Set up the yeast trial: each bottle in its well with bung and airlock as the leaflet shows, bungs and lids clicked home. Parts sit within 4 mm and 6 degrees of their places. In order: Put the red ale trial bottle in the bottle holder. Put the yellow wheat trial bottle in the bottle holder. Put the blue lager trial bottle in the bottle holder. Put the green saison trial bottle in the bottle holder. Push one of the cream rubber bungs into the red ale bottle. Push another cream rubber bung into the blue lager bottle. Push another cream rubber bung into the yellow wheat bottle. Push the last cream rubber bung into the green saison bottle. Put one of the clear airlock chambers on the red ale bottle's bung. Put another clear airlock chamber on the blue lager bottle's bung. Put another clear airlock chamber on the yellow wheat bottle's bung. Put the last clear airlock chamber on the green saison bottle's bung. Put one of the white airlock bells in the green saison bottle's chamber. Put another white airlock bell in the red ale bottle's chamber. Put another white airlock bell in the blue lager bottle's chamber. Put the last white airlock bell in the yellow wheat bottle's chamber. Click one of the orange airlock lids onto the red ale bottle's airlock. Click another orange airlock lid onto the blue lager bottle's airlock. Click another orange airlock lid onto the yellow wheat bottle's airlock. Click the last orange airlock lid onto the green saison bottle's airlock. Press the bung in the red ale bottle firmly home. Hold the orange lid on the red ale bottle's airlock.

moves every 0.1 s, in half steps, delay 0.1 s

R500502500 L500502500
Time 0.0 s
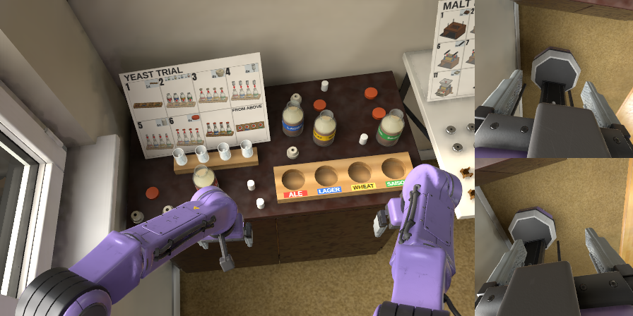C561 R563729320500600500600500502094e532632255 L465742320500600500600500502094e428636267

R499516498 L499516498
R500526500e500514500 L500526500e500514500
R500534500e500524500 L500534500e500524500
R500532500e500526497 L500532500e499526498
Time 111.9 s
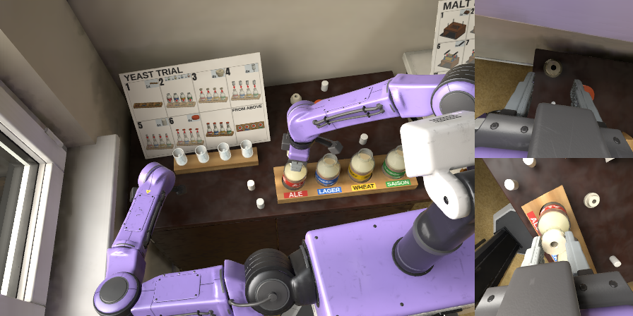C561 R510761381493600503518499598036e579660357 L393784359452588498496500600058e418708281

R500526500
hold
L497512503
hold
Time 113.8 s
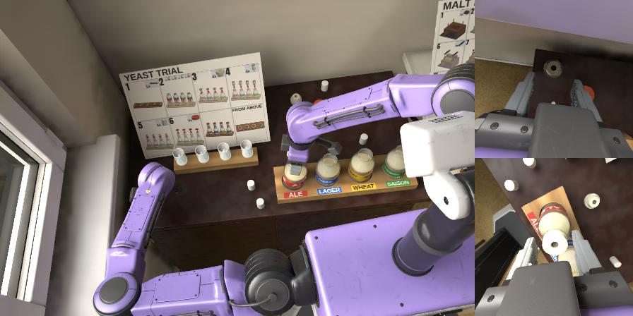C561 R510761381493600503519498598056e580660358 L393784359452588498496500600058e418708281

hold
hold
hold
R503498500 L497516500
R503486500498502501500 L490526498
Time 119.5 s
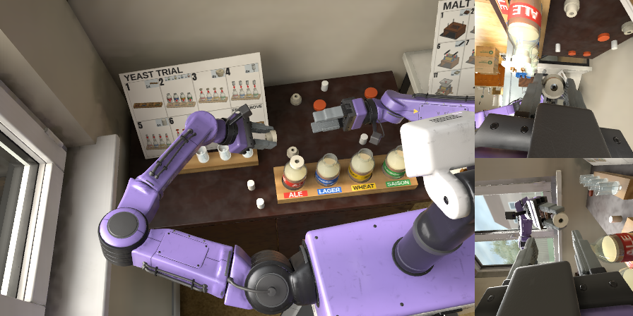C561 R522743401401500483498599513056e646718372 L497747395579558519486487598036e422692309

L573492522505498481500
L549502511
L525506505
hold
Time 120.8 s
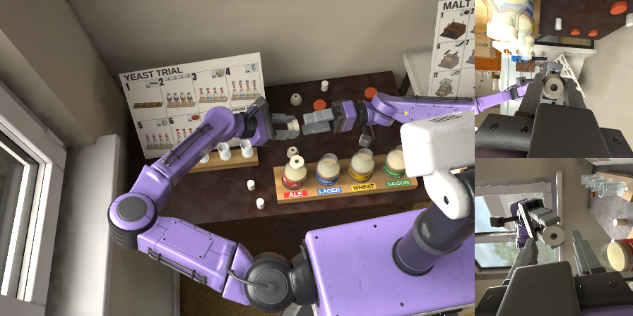C561 R513743399401500483498599513056e640719375 L510744399585548521484487598036e425693317

R479510497
R489510496
hold
R499510498
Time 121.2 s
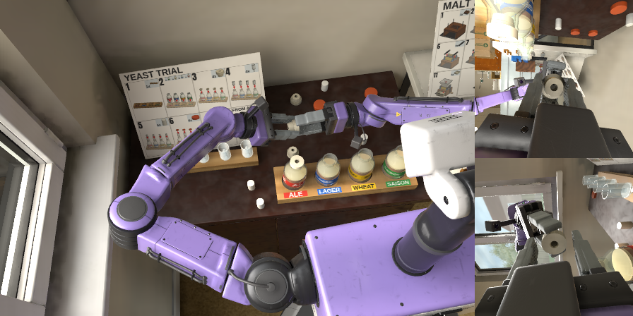C561 R510743399401500484498599513056e638720376 L510744399585548521484487598036e425693317

hold
R500510500500500500460
R500510500500500500460
R500510500500500500463
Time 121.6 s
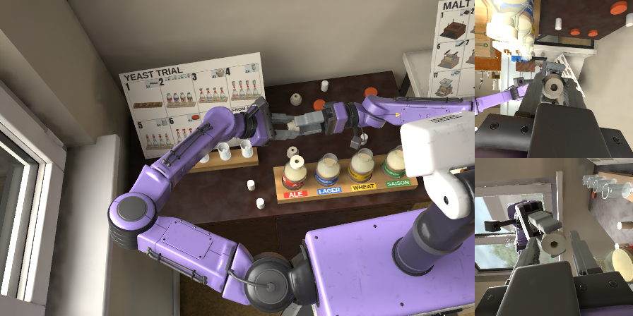C561 R510743399401500484498599513038e638720376 L510744399585548521484487598036e425693317

hold
hold
hold
L500510500500500500523
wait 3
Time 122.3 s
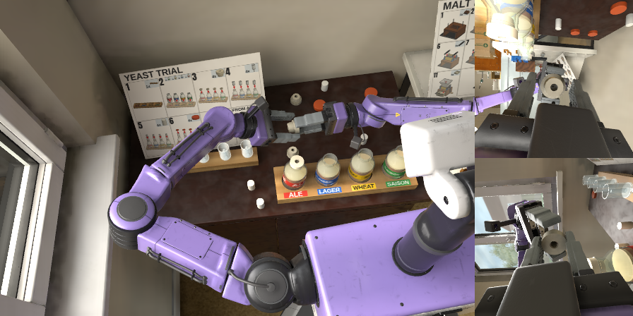C561 R509743399401500484498599513037e638720376 L510744399585548521484487598059e425693317

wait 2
R513510503 L489510496
R524510503502498499500 L475510495
R531512500510494487500 L448510491500502503500
R533516496518486472500 L430510488501504507500
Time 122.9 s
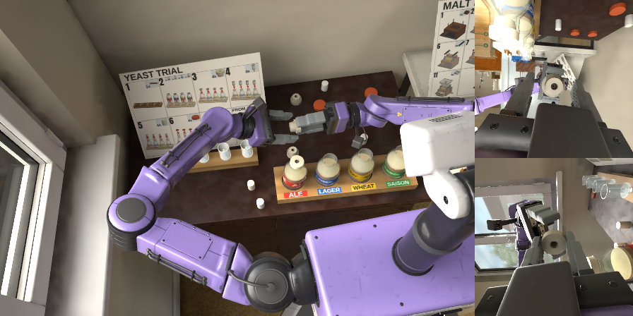C561 R511743399401500484498599513037e639719375 L508744398585548521484487598059e424693316

R532518491526480460500 L429514490502514524500
R531520487531476453500 L439518496503524541500e509472511
R529520481533476449500 L453518506505532553500
R530520480533476449500 L459518513506534557500
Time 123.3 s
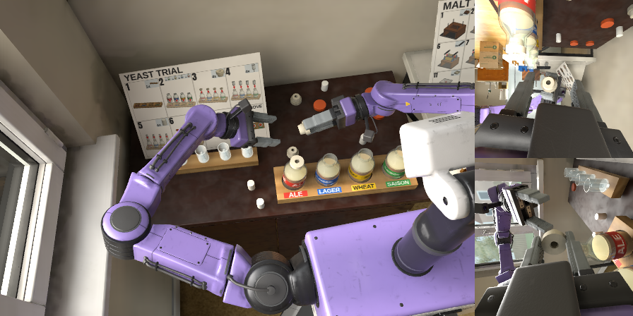C561 R517744397406524475516595528037e640704377 L496745396580559515493484598059e423691313

R526520478533476449500 L463516518508534559500
R523518475533474449500e450388487 L464514520506534560500
R521516475534476448500e439390481 L465512524505534559500
R522516476533476446500e430394473 L467512525506534557500
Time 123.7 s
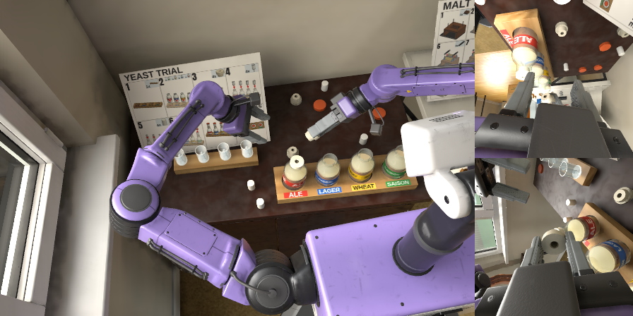C561 R523746393426561470540575553037e631678375 L488746400552585502524483595059e431679323

R522516476534476448500 L468512530506534557500
R522514479534476448500 L468510530508532559500e553462544
R522512479533476449500 L469508531507530555500
R523510478533476449500 L470508530506526547500
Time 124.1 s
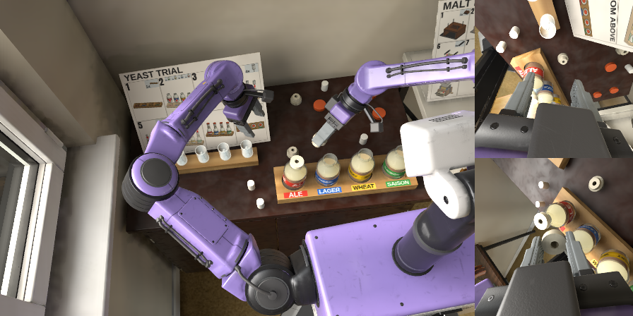C561 R527747389455586478551546573037e617660368 L481746405518598498548493587059e441672332

R523510478533476449500 L473508530504518530500
R523512478533476449500 L481506527503510516500
R523520478528480456500 L489506517
R519532479521484466500
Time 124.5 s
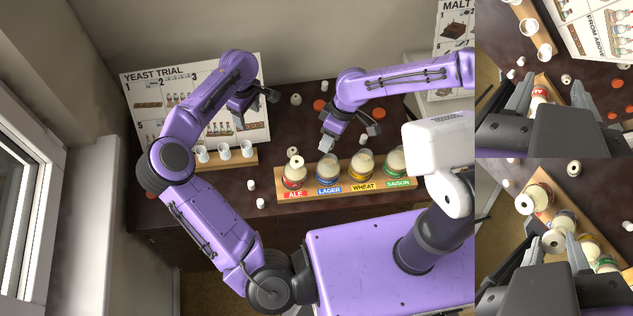C561 R531748385487599493548513587037e600649357 L477746410500600499558500581059e446670336

R512540487513490481500
R505540493
R502530499
hold
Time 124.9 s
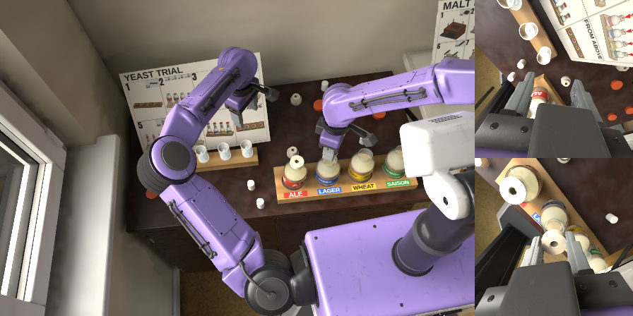C561 R533752383499600500543500590037e595648354 L476746411500600500558500581059e446670336

hold
hold
R502520499
R502532499499500498500
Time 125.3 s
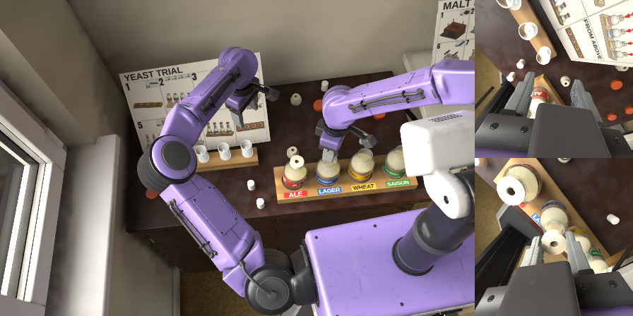C561 R533753383499600500543500590037e594649354 L477746411500600500558500581059e446670336

R503542497
R502542499
R500540497
R499538498
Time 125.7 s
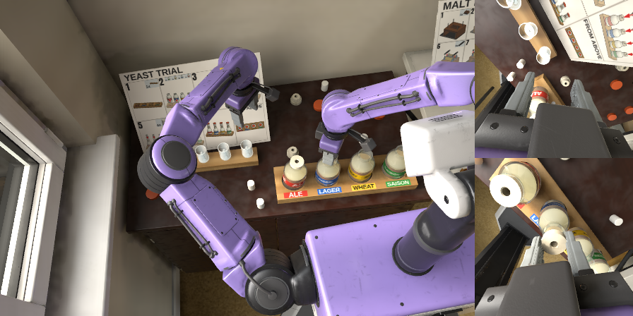C561 R533758383500600499543501590037e592651356 L477746411500600500558500581059e446670336

R500536500
R500534500
hold
R502524499500500500500
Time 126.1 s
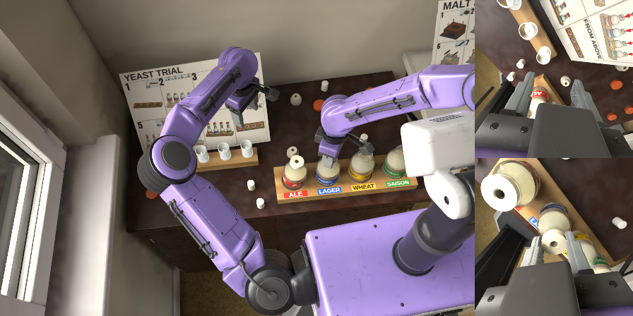C561 R533762383500600500543500590037e590652357 L477746411500600500558500581059e446670336

hold
hold
hold
R502520499
R499514498
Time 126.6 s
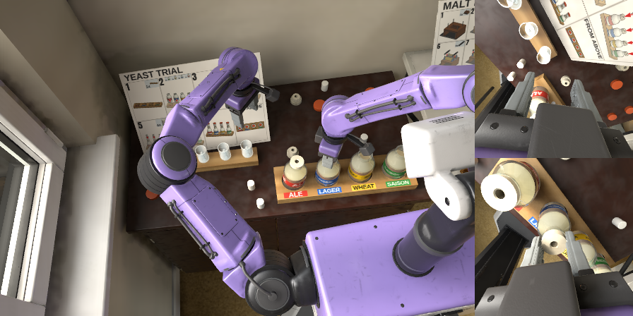C561 R533762383500600500543500590037e590652357 L477746411500600500558500581059e446670336

R499508498
R499502498e507500502
L500510500
hold
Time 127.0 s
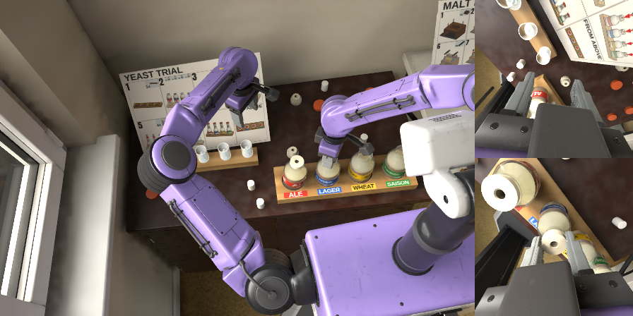C561 R533762383500600500543500590037e591652357 L476746411500600500558500581059e446671336

R502504499
R502504499
hold
hold
hold
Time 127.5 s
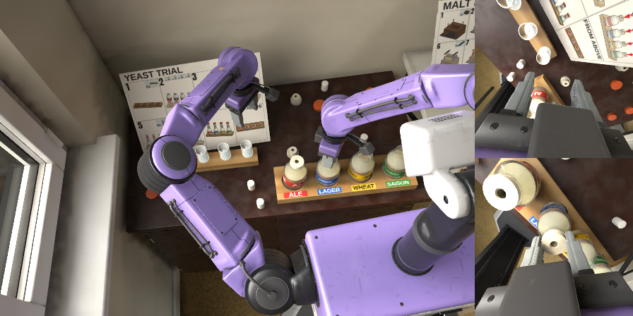C561 R533761382500600500543500590037e591652357 L477746411500600500558500581059e446670336

R500510500
R500514500500500500518
R500514500
hold
R502512499
hold
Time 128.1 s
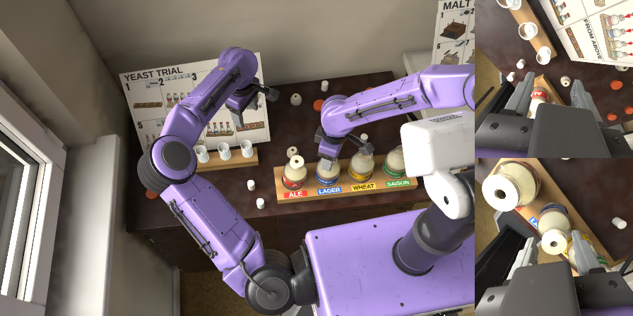C561 R533762383500600500543500590055e591652357 L477746411500600500558500581059e446670336

hold
hold
R500498500
R501482502
R511456507
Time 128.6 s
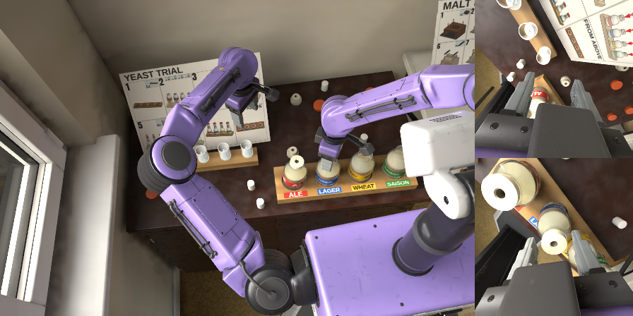C561 R533761383500600500543500590055e592652356 L477746411500600500558500581059e446670336

R527440514
R558448532
R587470550
R604492562
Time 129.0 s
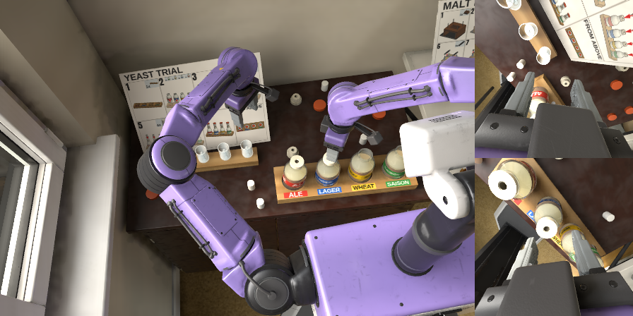C561 R538750385500600501543500590055e599647354 L476746411500600500558500581059e446670336

R608500566e583504511
R609502565e581508510
R608502563e577510508
R610502562e572512505
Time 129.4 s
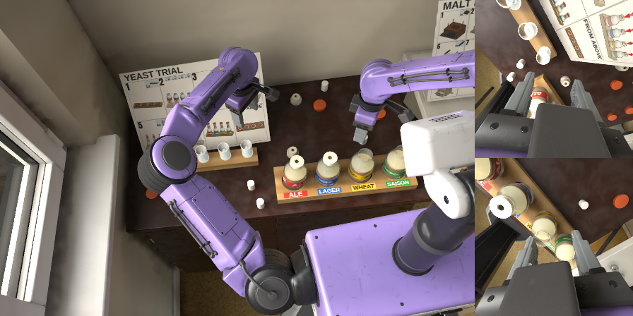C561 R560747398499600500543500590055e618648356 L477746411500600500558500581059e446671336

R608502563e568514503
R603504560e561518501
R590504555e551518502
R569506541
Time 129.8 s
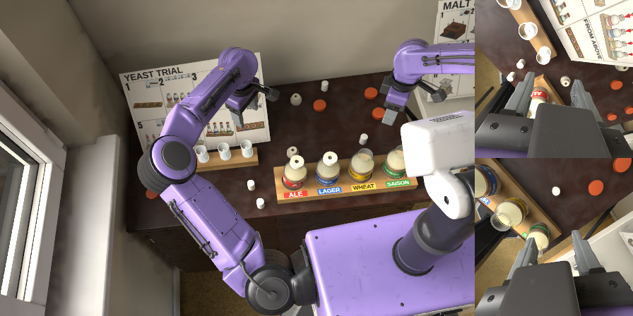C561 R577746408499600500543501590055e628650356 L477746411500600500558500581059e446670336

R546506527500500497500
R523508512
hold
hold
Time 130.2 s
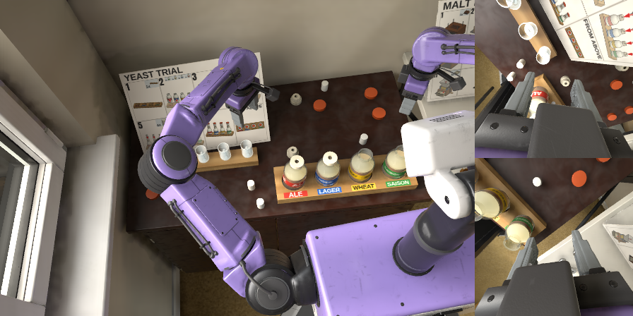C561 R588746414500600500543500590055e633652356 L477746411500600500558500581059e446671336

hold
hold
B500500495
B500500481
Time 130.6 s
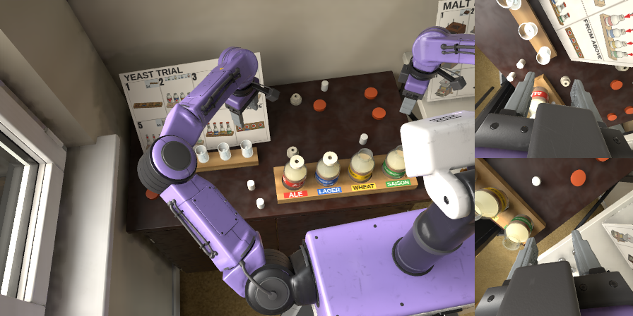C561 R588746414500600500543500590055e633652356 L477746411500600500558500581059e446671336

B500500463
R506510500 L506508500 B500500450
L507508502 B500500447
B500500454
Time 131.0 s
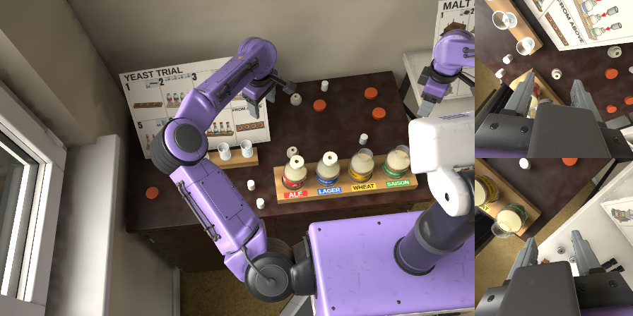C561 R602745410501600500553500585055e639652349 L491746419500600500567500574059e451671345

B500500471
R494508500
R492508499 L492512499
hold
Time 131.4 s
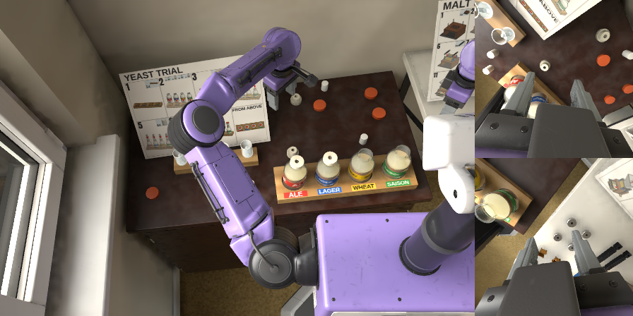C561 R612745406500600500559500581055e646652341 L502746423500600500572501569059e458670355

R498510501 L499510498
hold
hold
hold
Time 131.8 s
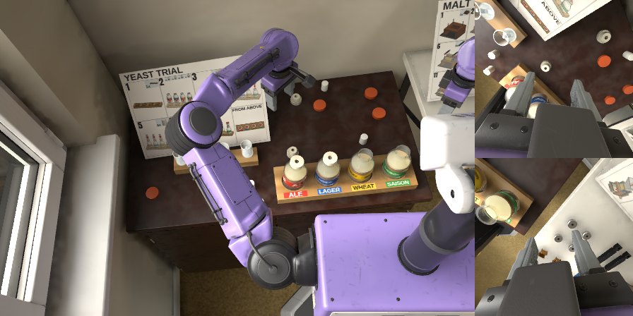C561 R611745406500600500559500581055e645652341 L501746423500600500572500570059e458670354

hold
R492500499500500506504 L502510509501504502500
R482498500500500513500 L508518519503508503500
R465498498500500528497 L517536538508518506500
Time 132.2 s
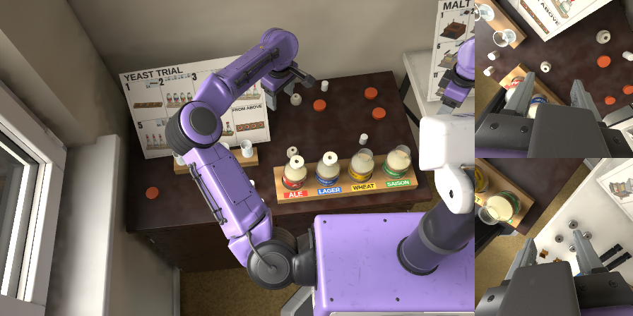C561 R609744406497600500559502581059e646652341 L501746424499600500573500568059e459671355

R451502497501500541500 L522554557512528508500
R439500496501500554500 L526570575516538510500
R433496498501500560500 L529576588520546512500e546556545
R433494498502500564500 L533580592524552513500
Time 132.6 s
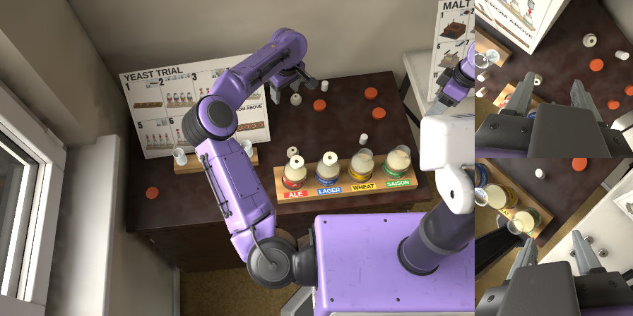C561 R600743406472596500556516581056e653656340 L505754435495600508584500554059e465675361

R433492498500500565500 L534582594527552511500
R435492497501500567500 L536582593528552508500
R436490496501500567500 L535582591525548505500
R439488496501500567500 L528584573521538503500
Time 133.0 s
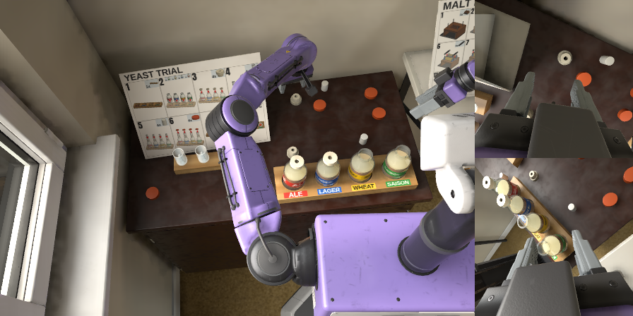C561 R588739405436577501545537581056e665669339 L511768452494597525597500524059e474687368

R441486498500500565500 L520584551517528501500e528566515
R441486498500500565500 L509570526e515550508
R439484496501500567500 L505552512
R439484496501500567500 L500532503
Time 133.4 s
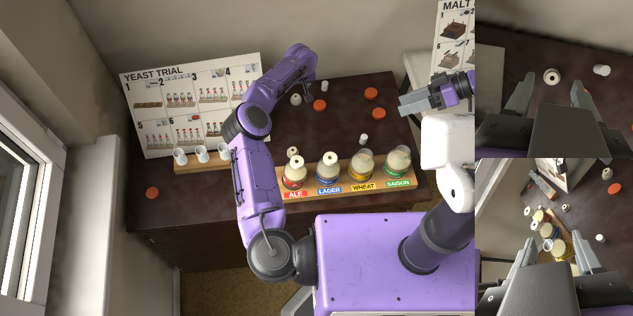C561 R575735405409540500524553581056e673688341 L515781460497594533600500508059e481700372

R442482496502500564500
R441488498501502557500
R439492499502502546500
R448500500500502528500
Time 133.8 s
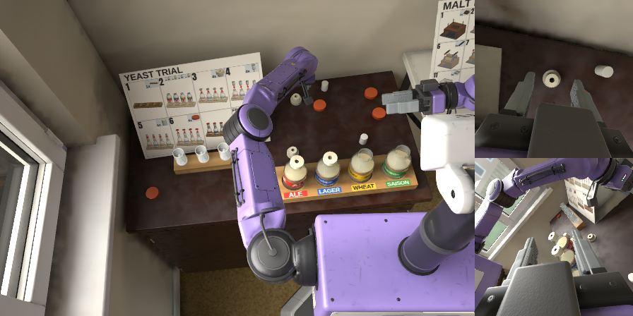C561 R566731405400509501506557582056e673699344 L515782460497594534600500508059e481701372

R460504499
R477508498
hold
R499510498
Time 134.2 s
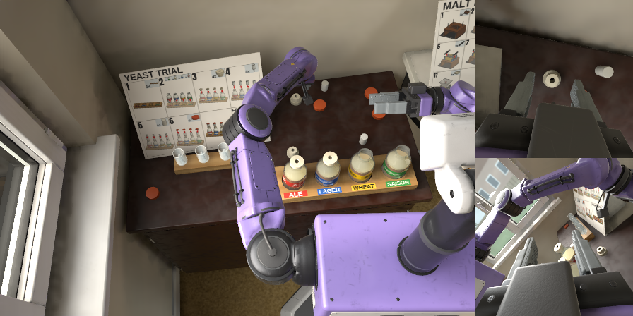C561 R559730405400500501501557582056e670704347 L515782460498594534600500508059e481701372

hold
hold
L500518500
L500528500
L500548500501502502500
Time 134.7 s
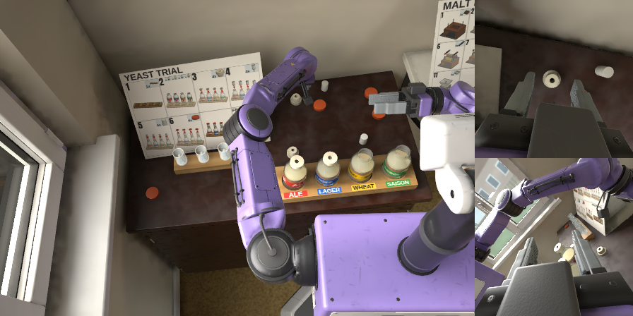C561 R559730404400500501501557582056e670704347 L515784460498594534600500508059e481702372

L500562500
L500572500
L500568500
L500556500
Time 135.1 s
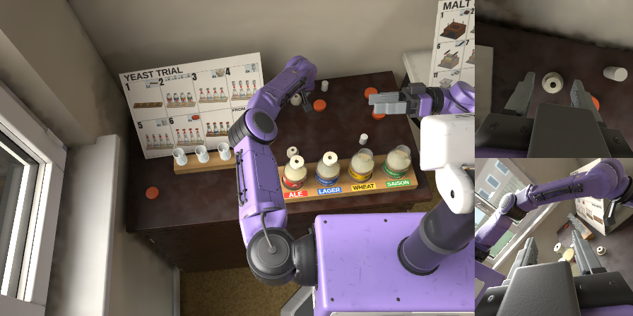C561 R559730405400500501501557582056e670704347 L515794461497594534600500507059e485708372

L500540500
L500524500
L502516499
hold
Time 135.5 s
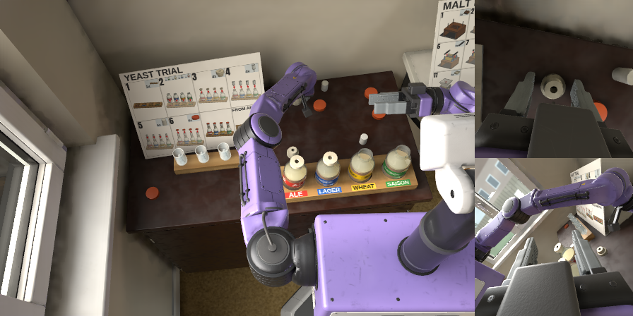C561 R559730404400500501501557582056e670704347 L515798460497594534600500507059e486711372

hold
L500510500500500500460
L500508500500500500460
L500508500500500500460
L500508500500500500490
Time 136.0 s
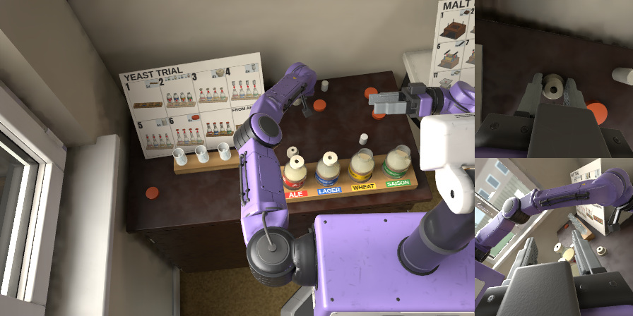C561 R559730405400500501501557582056e670704347 L515798460497594534600500507036e486711372

L500504500500500500490
L500492500500500500490
L500480500
L499474498
L499480498e486482499
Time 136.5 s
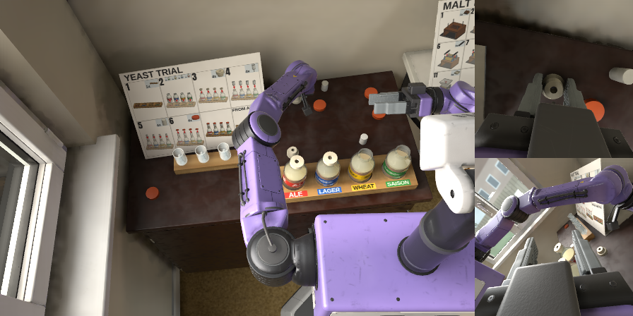C561 R559730405400500501501557582056e670704347 L515795461497594534600500507036e485709372

L499494498e489496499
Le496504501
hold
hold
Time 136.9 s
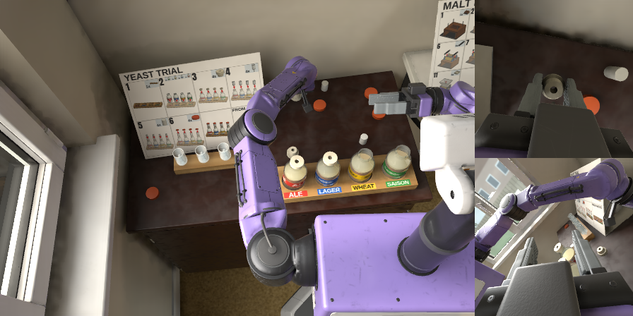C561 R559730404400500501501557582056e670704347 L515791460497594534600500507036e483707372

hold
L505500491500498494500
L509490479497496487500
L516470460492492472500
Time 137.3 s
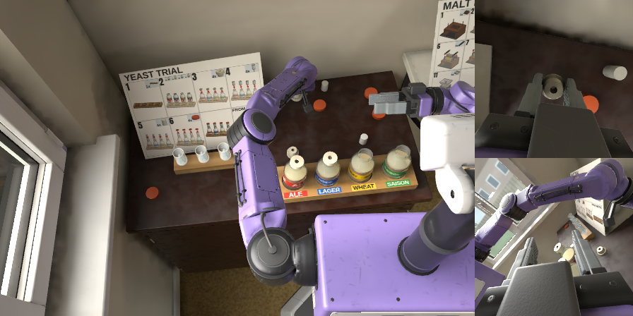C561 R559730405400500501501557582056e670704347 L515791460499594534600499508036e483706372

L525456440488490461500
L533440428485488448500
L537434419482486442500
L538430421481484437500e398486453
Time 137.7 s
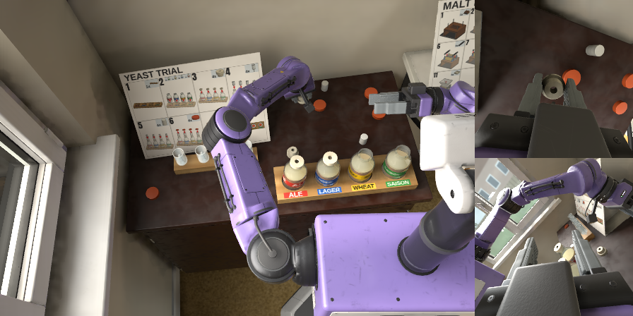C561 R559730404400500501501557582056e670704347 L520780449521594529595474516036e470698369

L537432422480484436500e404506450
L535432426480484436500
L533432428480486436500
L535430429482486435500
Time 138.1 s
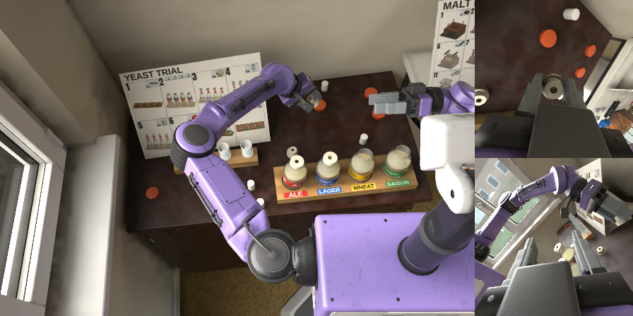C561 R559730405400500501501557582056e670704347 L527766435553582523576442530036e452697360

L535430429482484435500
L532428429482484435500
L530424427483484436500
L531422425483486436500
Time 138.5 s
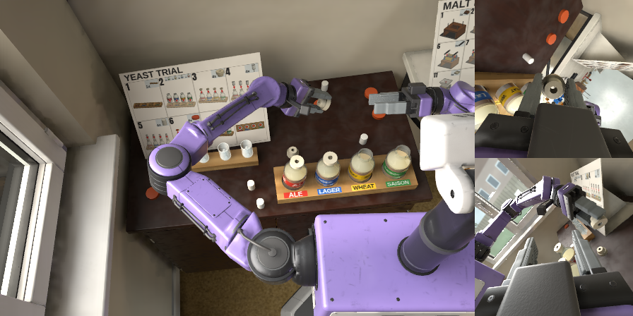C561 R559730404400500501501557582056e670704347 L533751422579557522544422544036e439701349

L532420423481486437500
L541428431485486445500
L549444443488488455500
L550470466492494472500
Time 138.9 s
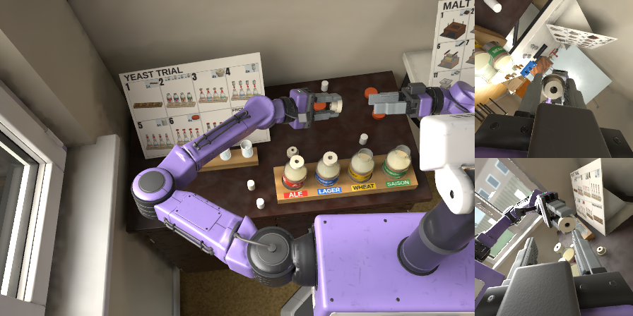C561 R559730404400500501501557582056e670704347 L540735409593527526509417555036e430706337

L540492485
L524504498
L510510499
hold
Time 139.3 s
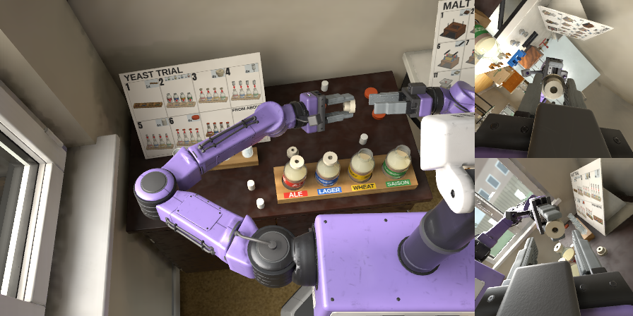C561 R559730405400500501501557582056e670704347 L547732406594520527501418557036e431708338

hold
hold
R493510501
R483512501
